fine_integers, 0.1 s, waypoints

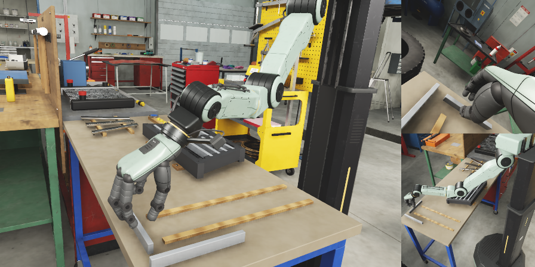R 673 509 58, 5 1 -100, 96 29 5, 24, tips 19 35 149, 30 77 151, 8 78 150, -13 48 80. Base. Camera 698 1083 398, -22 -93 -28, -97 22 5
67286,50917,5792,18547,24955,598,2383,1911,3451,14882,3039,7726,15050,789,7761,14989,-1335,4848,7952,0,0,0

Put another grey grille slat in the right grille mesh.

67286,50917,3392,18550,24953,600,1210,1911,4051,14882,3040,6980,15005,788,7235,14990,-1334,4847,7962,38,0,3
